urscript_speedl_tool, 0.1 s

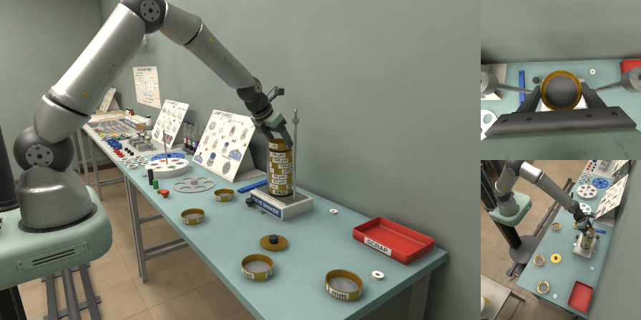R 127 256 1043, 46 82 34, 59 0 -81, 79. Base. Camera 500, -1 29 96, 100 3 0

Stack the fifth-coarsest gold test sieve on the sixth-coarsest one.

speedl(in_tool([-0.012, 0.001, 0.019, 0.00, 0.00, 0.00]), a=5)
rq_move(96)
set_base([0.000, 0.000, 0.00])
